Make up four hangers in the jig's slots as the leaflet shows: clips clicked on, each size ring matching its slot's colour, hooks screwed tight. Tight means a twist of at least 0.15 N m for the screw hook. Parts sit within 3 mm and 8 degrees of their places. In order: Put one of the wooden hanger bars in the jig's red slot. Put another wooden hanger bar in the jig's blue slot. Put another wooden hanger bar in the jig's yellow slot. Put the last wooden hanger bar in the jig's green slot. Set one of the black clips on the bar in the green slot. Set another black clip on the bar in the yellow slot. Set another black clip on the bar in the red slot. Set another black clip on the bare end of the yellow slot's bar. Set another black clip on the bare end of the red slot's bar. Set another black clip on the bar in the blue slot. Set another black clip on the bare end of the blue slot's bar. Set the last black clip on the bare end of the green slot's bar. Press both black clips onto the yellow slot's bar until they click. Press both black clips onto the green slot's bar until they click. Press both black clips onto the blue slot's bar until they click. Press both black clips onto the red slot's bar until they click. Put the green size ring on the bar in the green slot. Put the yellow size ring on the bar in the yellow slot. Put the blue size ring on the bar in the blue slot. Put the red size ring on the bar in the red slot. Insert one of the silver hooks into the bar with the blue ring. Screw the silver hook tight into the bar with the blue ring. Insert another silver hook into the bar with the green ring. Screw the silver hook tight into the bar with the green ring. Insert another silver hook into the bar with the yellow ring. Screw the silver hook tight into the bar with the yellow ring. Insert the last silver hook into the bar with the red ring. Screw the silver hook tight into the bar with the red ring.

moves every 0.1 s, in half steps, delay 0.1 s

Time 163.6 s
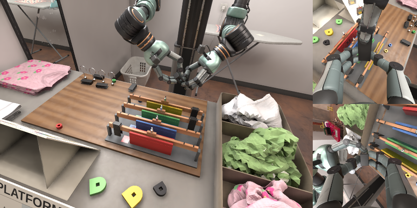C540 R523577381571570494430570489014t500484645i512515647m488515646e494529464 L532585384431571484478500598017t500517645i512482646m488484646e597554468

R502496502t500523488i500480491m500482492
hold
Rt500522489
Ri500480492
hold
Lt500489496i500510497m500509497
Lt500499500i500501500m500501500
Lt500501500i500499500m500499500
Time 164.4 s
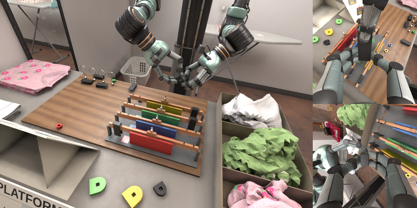C540 R523577381571570494429570489013t500485645i512515647m488514646e494529464 L532584384431571484478500597018t500518645i512482646m488484646e597554468

Lt500502500i500497500m500497500
Lt500503500i500496500m500496500
Lt500507500i500493500m500493500
Lt500508500i500493500m500492500
Lt500505500i500496500m500495500
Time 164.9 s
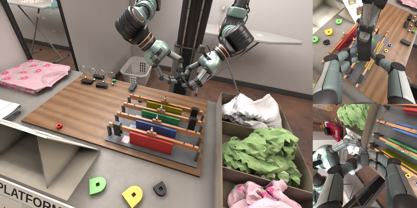C540 R523577381571570494430570488013t500485645i512515647m488514646e494529464 L532585384431571485478500598030t500524645i512476646m488478646e597554468

Li500499500
hold
L502494502
L508490503
R495502506496496502500 L514484505
R485510511489490509500 L521478508
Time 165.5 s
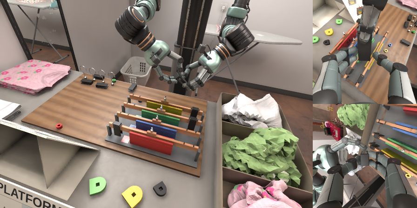C540 R523577381571570494430570488013t500485645i512515647m488514646e494529464 L533584384431571484478500598036t500527645i512474646m488474646e597554468

R471520518479480516500 L521474508
R456532526470470521500 L519472507
R438540533464458527500 L508474503
R423546542459448535500 L492474501
R418544549459442539500 L482478499
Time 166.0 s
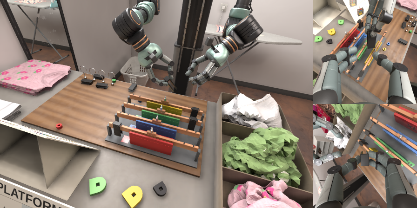C540 R513584386560579492426552457013t500485645i512515647m488514646e493535469 L538578385431571484478500597036t500527645i512474646m488474646e601555468

R416542557463438543500 L478482498
R418536559469438543500 L480486498
R426528556475442538500 L486490499
R440524547482452532500 L494494500
R457526538490464523500 L498496502
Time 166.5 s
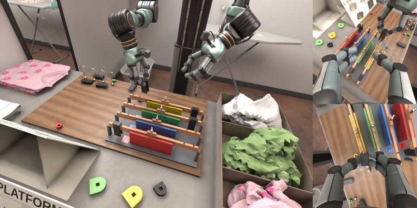C540 R488596401530595490457503410013t500485645i512515647m488514646e492547485 L532574384431571485478500598036t500527645i512474646m488474646e595553466

R476526524495478514500
R489524511499490508500
R498516504
R500506502
hold
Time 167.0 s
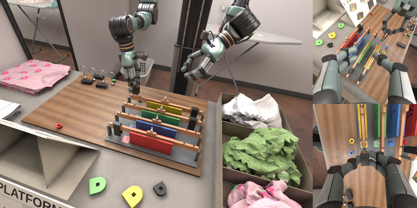C540 R483602405522597490471497404013t500485645i512515647m488514646e492549488 L532573384431571485478500598036t500527645i512474646m488474646e595553466

hold
hold
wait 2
R502498500 L502498502
hold
hold
